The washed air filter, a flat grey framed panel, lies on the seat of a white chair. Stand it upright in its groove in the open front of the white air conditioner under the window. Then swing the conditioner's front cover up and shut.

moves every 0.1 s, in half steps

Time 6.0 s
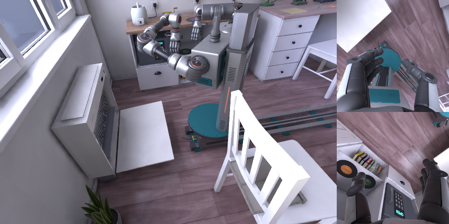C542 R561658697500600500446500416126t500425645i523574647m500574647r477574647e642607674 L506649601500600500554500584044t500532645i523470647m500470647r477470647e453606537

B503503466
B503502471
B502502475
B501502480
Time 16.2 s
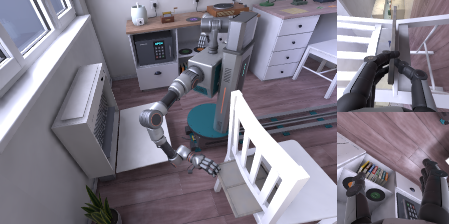C542 R579677697500600500437500423126t500425645i523574647m500574647r477574647e658626664 L546733376574492434512599502007t500511644i523505640m500486647r477491647e462665420

L482502496500500500500t500501500i500498500m500499500r500499500
L496502498500502500500t500502500i500497500m500498500r500498500
L508500498500514500500t500502500i500496501m500498500r500498500
L520496498502528500500t500505500i500490502m500495500r500493500
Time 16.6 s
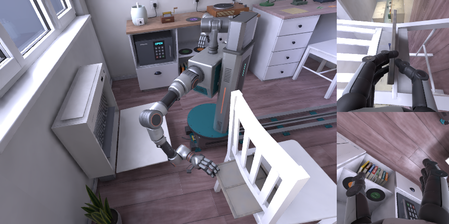C542 R579677697500600500437500423126t500425645i523574647m500574647r477574647e658626664 L545733375569493428512599501012t500514645i523502641m500484647r477489647e462665420

L532494498506542500500t500510500i500482504m500493500r500490500
L538496498506554500500t500512500i500482505m500496500e510574510
L542498498506560502500t500511500i500485504e522602514
L542498496508558502500t500501500i500494503m500503500r500501500e534616520
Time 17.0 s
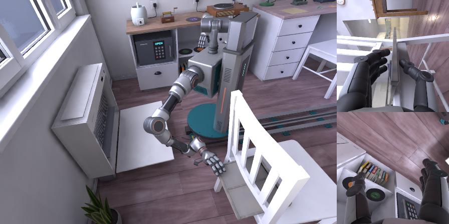C542 R579677697500600500437500423126t500425645i523574647m500574647r477574647e658626664 L553732374536497407512599501028t500525645i523484646m500479647r477480647e465680422

L534498498508548502500t500496500i500497501r500502500
L526498498504536500500
L514498500502520500500
hold
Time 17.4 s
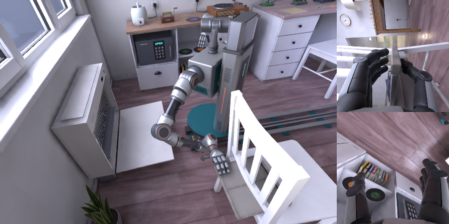C542 R579677697500600500437500423126t500425645i523574647m500574647r477574647e658626664 L557731373515500401512599502021t500520645i523482646m500482647r477482647e472697426

hold
hold
L508502500498496500500t500498500i500502500m500504499r500503500
L514502502498494500500t500495500i500504500m500506499r500505500
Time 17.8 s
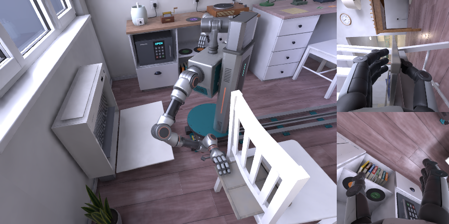C542 R579677697500600500437500423126t500425645i523574647m500574647r477574647e658626664 L558732373516500401512599502018t500519645i523483646m500484647r477483647e472698426

L510500502500496500500i500504500m500506500r500505500
Lt500495500i500504500m500505500r500505500
Lt500495500i500504500m500504500r500505500
Lt500495500i500504500m500505500r500505500
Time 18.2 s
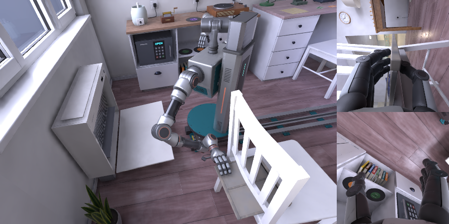C542 R579677697500600500437500423126t500425645i523574647m500574647r477574647e658626664 L559732374518500402512599502007t500514645i523487646m500490646r477489647e473698426

Lt500495500i500504500m500505500r500505500
Lt500495500i500505500m500505500r500505500
L496496500498500502500t500495500i500505500m500504500r500505500
L490490498494500504500t500496498i500502499m500502499r500502499
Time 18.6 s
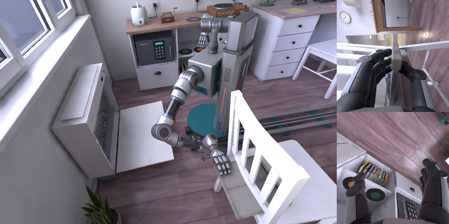C542 R579677697500600500437500423126t500425645i523574647m500574647r477574647e658626664 L558731374518499402511599501000t500511645i523490647m500494647r477494647e472697425

L482484496490502506500t500486492i500507496m500507496r500507496
L472478496488504510500t500476486i500512494m500512494r500511494
L456476494488504510500t500475484i500514493m500513493r500513493
L436478492488504508500t500475485i500514494m500513494
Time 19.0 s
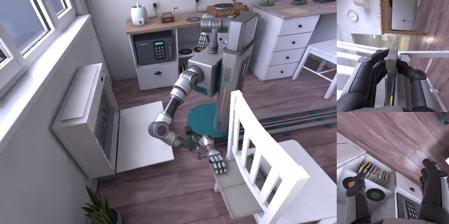C542 R579677697500600500437500423126t500425645i523574647m500574647r477574647e658626664 L550726372516491402504600492000t500508644i523491646m500495646r477495646e469692424

L418484488
L404490486496502502500t500476486r500513494
L396492486
L394494486
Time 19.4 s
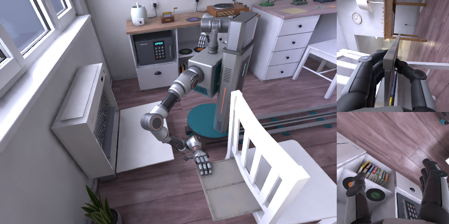C542 R579677697500600500437500423126t500425645i523574647m500574647r477574647e658626664 L528724370516489402502599489000t500508644i523491646m500495646r477494646e462673422

L394494488504502500500
L392492490508506500500
L394488496516512498500
L398484502524516498500
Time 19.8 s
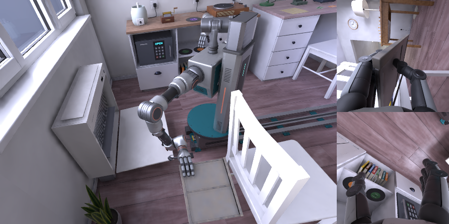C542 R579677697500600500437500423126t500425645i523574647m500574647r477574647e658626664 L505722369511498401502600498000t500508643i523490647m500494646r477494646e464650418

L400480510534522496500t500478487i500516492m500515493r500514493
L402478514542528496500e550362498
L402476518546530496500
L402474518548530496500
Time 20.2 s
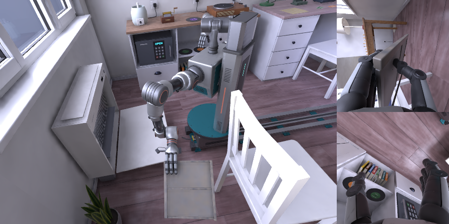C542 R579677697500600500437500423126t500425645i523574647m500574647r477574647e658626664 L483718372494529405507596529000t500508643i523491646m500494646r477494646e474622418

L400474518548532496500
L400474518550532496500
L400476518550530494500
L400476518550530494500
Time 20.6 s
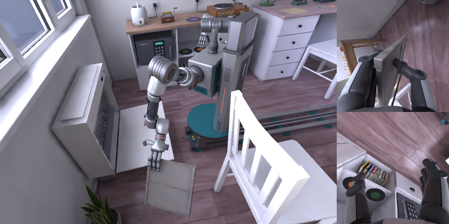C542 R579677697500600500437500423126t500425645i523574647m500574647r477574647e658626664 L461713377477561424520579558000t500508643i523491646m500494646r477494646e484597428

L400476516550532496500
L400474516550530496500
L398474516550530496500
L396476518550530496500
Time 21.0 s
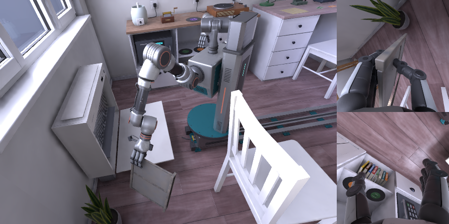C542 R579677697500600500437500423126t500425645i523574647m500574647r477574647e658626664 L439708381466584457537554576000t500508643i523491646m500494646r477494647e479587442

L402480520550530498500
L408484528548528500500e450528512
L422490546544526504500e470528496
L432496566542526508500
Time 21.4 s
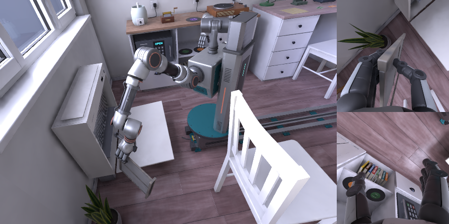C542 R579677697500600500437500423126t500425645i523574647m500574647r477574647e658626664 L420705391460592495553527580000t500508643i523491646m500494646r477494647e468591447

L444502584540524514500
L456510600538522518500
L460514610536520520500
L462514614536520522500i500514494r500516492
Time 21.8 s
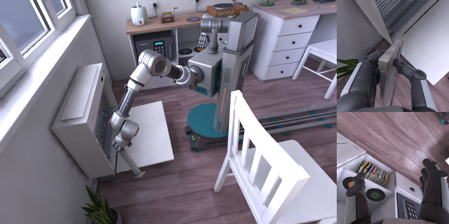C542 R579677697500600500437500423126t500425645i523574647m500574647r477574647e658626664 L410707413450583527563514576000t500508643i523492646m500494646r477494647e473594439

L462516614536520522500
L462516612538520522500
L462516616538520520500
L460516616536520520500
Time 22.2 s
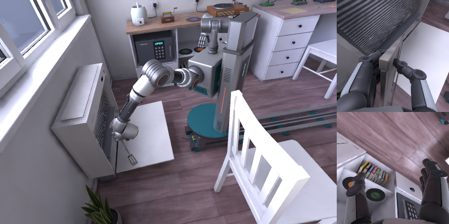C542 R579677697500600500437500423126t500425645i523574647m500574647r477574647e658626664 L401709439445563554573505568000t500508643i523492646m500494646r477494647e476602429

L460516616536520522500
L462516614538520522500
L462516616536520520500
L460516616536520520500
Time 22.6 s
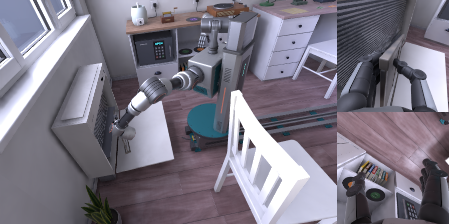C542 R579677697500600500437500423126t500425645i523574647m500574647r477574647e658626664 L393712464447537576582500557000t500508643i523492646m500494646r477494647e472619420

L460516616536518522500
L460516614536518522500
L464514602532516518500
L470512586526514514500t500479488i500514493m500515492
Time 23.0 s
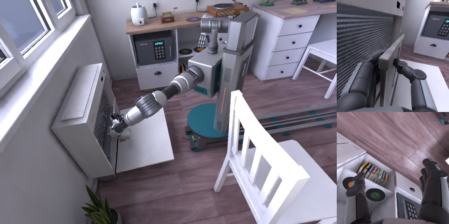C542 R579677697500600500437500423126t500425645i523574647m500574647r477574647e658626664 L385714488454510588589499546000t500508643i523492646m500494646r477494647e463641420

L480508560520510512500
L488506538512506508500
L494504520506502502500
hold
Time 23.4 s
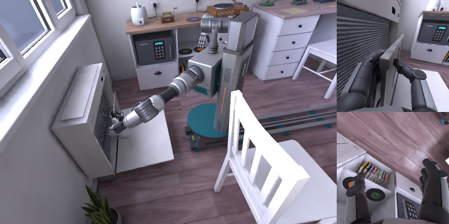C542 R579677697500600500437500423126t500425645i523574647m500574647r477574647e658626664 L383715495458501591591500542000t500508643i523492646m500494646r477494646e458652422

hold
hold
L488500502
L474500504502502500500
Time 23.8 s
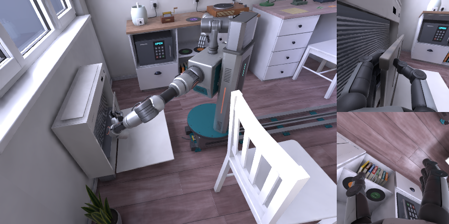C542 R579677697500600500437500423126t500425645i523574647m500574647r477574647e658626664 L381715496458501591591500542000t500508643i523492646m500494646r477494646e458652423

L456500508
L440500512502504498500
L432500512504504496500
L432500510
